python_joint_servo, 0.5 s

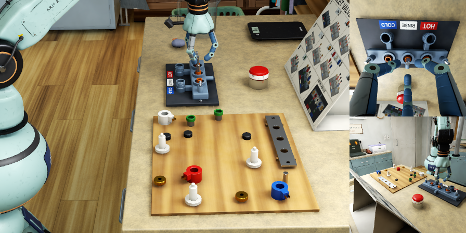R joints -18 44 67 -2 62 -25, 587 197 961, 0 1 -100, 72 69 1, 36, tips 0 -26 146, 23 13 146, -22 13 146. Torso joints 287. Base. Camera 5 -1347 1697, 27 82 -50, 95 -32 -2
arm.servo_j([-0.318, 0.772, 1.164, -0.039, 1.081, -0.432])
arm.gripper.move(0.036)
arm.move_thumb(0.000, -0.026, 0.146)
arm.move_index(0.023, 0.013, 0.146)
arm.move_middle(-0.022, 0.013, 0.146)
torso.move(0.287)
base.move(0.000, 0.000, 0.000)

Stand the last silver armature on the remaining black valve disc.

base.move(0.000, 0.000, 0.100)
